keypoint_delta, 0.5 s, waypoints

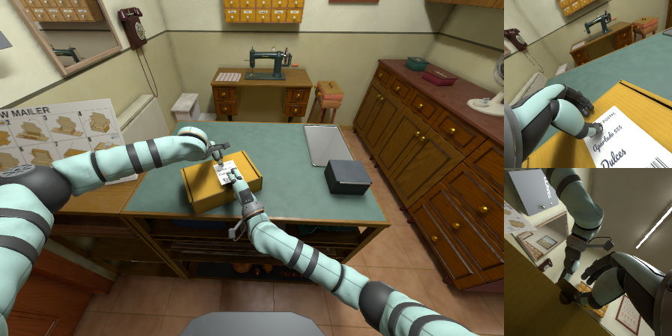R -66 438 385, -42 33 85, -14 -94 30, 23, tips 12 19 104, 18 55 105, 3 55 105. L -115 453 486, 33 94 10, 28 0 -96, 24, tips 13 -20 105, 18 -59 105, 3 -54 104. Base. Head 0 40. Camera 543, 0 71 70, 100 0 0

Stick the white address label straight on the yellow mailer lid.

R522480490503518495498484506t500489500i500508500m500508500 L503490494504500489499500507t500500500i500500500m499482504 B500500500 E501500
